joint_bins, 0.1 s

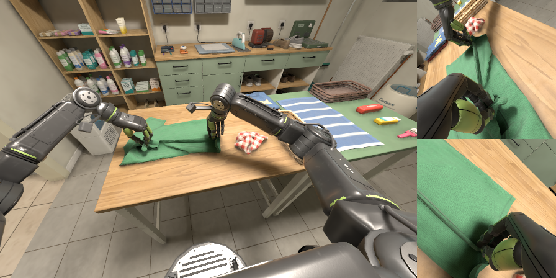R joints 71 31 -63 94 56 -96 53, 527 -128 40, -27 -1 -96, 96 1 -27, 0, tips 15 50 120, 25 54 126, 3 55 126, -12 48 122, -28 49 109. L joints 75 38 -64 72 105 -82 -59, 543 167 56, 1 0 -100, 0 100 0, 0, tips 17 -45 122, 22 -61 126, 3 -59 125, -12 -53 122, -27 -54 110. Torso joints 299. Base. Head -12 45. Camera 103 -16 470, 69 -15 -71, -21 -98 0

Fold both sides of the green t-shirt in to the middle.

128 128 128 127 128 129 128 0 128 128 128 128 128 128 128 128 128 128 128 128 128 128 128 127 127 128 127 127 129 127 0 128 128 128 128 128 128 128 128 128 128 128 128 128 128 128 128 128 128 128 128 128
